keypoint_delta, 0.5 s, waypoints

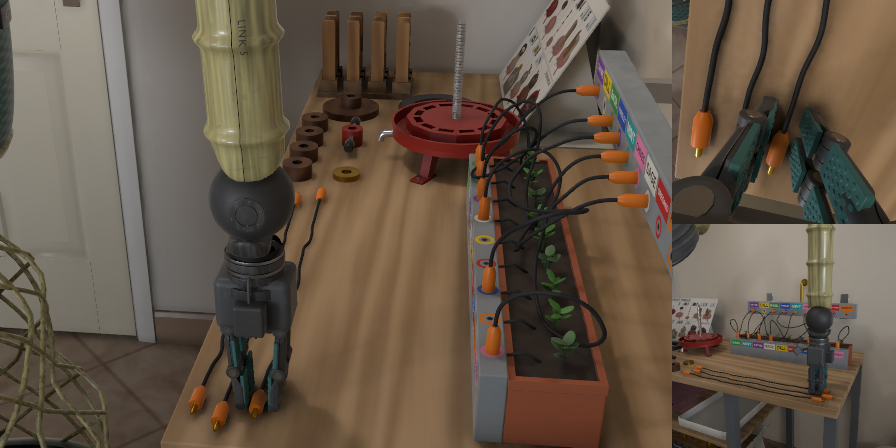R -86 624 848, 0 100 0, 99 0 -11, 24. Base. Camera 642, 0 45 89, 100 0 0

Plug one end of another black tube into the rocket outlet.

R500503500524501497477501502 B500500500
